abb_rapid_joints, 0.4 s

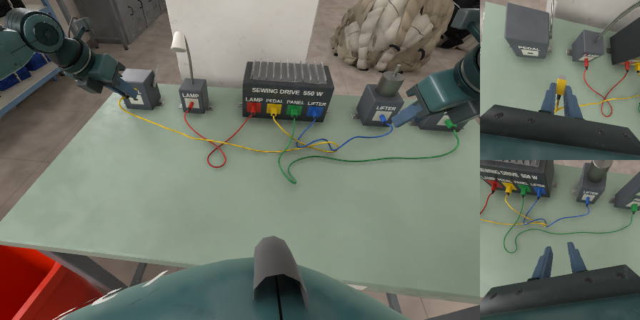R joints 83 63 -67 119 75 -87 31, 480 -255 1012, 46 7 -88, 35 -93 11, 30. L joints 70 62 -61 88 82 -68 13, 583 350 954, 49 -24 -84, -20 -97 16, 16. Torso joints 347. Base. Head 7 48. Camera 107 9 1273, 66 8 -74, 12 -99 0
T_ROB_R: MoveAbsJ [82.9,63.0,-66.9,118.9,75.3,-86.5,31.4], vmax, fine, tool0;
T_ROB_R: g_MoveTo 29.8;
T_ROB_L: MoveAbsJ [69.7,62.5,-60.9,88.4,82.4,-67.9,13.3], vmax, fine, tool0;
T_ROB_L: g_MoveTo 15.8;
Set_torso [347.4];
Set_base [0.0,0.0,0.0];
Set_head [7.0,48.1];

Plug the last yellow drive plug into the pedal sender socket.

T_ROB_R: MoveAbsJ [79.5,68.4,-65.2,116.0,74.4,-81.1,37.7], vmax, fine, tool0;
T_ROB_L: MoveAbsJ [73.1,57.7,-63.0,78.8,70.0,-70.1,18.3], vmax, fine, tool0;
T_ROB_L: g_MoveTo 0.0;
